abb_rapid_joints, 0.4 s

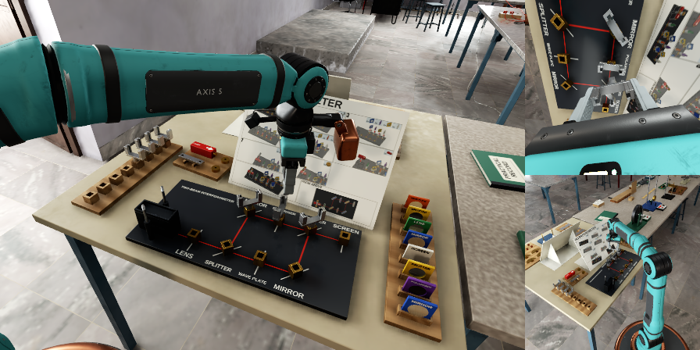R joints 18 4 95 1 80 35, 675 -191 156, 1 1 -100, 79 61 1, 61. Base. Camera 200 -468 580, 64 47 -61, 61 -79 3
MoveAbsJ [17.5,4.5,95.2,0.6,80.0,34.8], vmax, fine, tool0;
g_MoveTo 61.3;
Set_base [0.0,0.0,0.0];

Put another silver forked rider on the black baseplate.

MoveAbsJ [25.4,11.1,89.1,0.2,79.2,42.9], vmax, fine, tool0;
g_MoveTo 51.4;
